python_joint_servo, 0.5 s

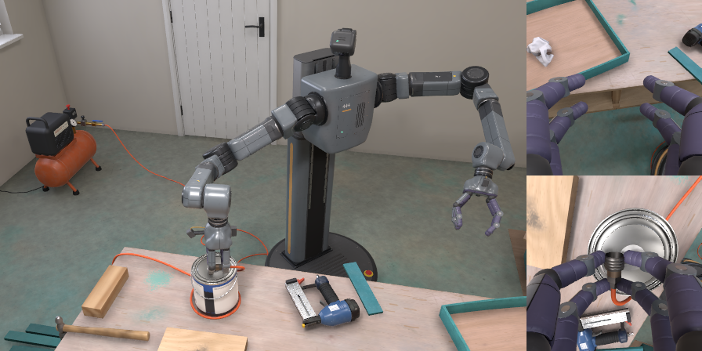R joints -27 67 55 76 -122 108 -12, 386 -780 971, -3 -6 -100, -92 40 1, 21, tips 22 -19 175, 22 21 174, -22 11 175, -22 -14 175. L joints 105 48 -120 93 -56 26 -122, 730 31 996, 43 -60 -67, -81 -59 0, 78, tips 22 48 176, 22 -49 176, -22 -49 176, -22 49 176. Torso joints 621. Camera 1423 -1269 2047, -71 45 -54, 55 84 -1
right.servo_j([-0.466, 1.169, 0.955, 1.326, -2.124, 1.886, -0.207])
right.gripper.move(0.021)
right.move_thumb(0.022, -0.019, 0.175)
right.move_index(0.022, 0.021, 0.174)
right.move_middle(-0.022, 0.011, 0.175)
right.move_ring(-0.022, -0.014, 0.175)
left.servo_j([1.831, 0.842, -2.098, 1.615, -0.972, 0.453, -2.128])
left.gripper.move(0.078)
left.move_thumb(0.022, 0.048, 0.176)
left.move_index(0.022, -0.049, 0.176)
left.move_middle(-0.022, -0.049, 0.176)
left.move_ring(-0.022, 0.049, 0.176)
torso.move(0.621)

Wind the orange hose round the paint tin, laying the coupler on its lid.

right.servo_j([-0.616, 1.202, 1.033, 1.276, -2.022, 1.930, -0.088])
right.gripper.move(0.007)
right.move_thumb(0.023, 0.017, 0.155)
right.move_index(0.022, -0.029, 0.144)
right.move_middle(-0.022, -0.037, 0.141)
right.move_ring(-0.022, 0.037, 0.140)
left.servo_j([1.831, 0.841, -2.099, 1.615, -0.973, 0.453, -2.127])
left.move_index(0.022, -0.050, 0.176)
